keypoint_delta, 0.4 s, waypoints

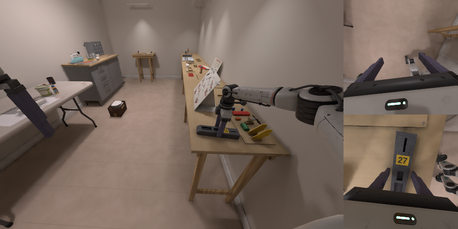R 288 491 522, 0 100 0, -17 0 -98, 76. L -378 204 189, 0 100 0, 95 0 32, 128. Base. Head -19 36. Camera 526, 0 58 81, 100 0 0

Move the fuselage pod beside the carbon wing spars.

R500516500500500492502500508 B500500500
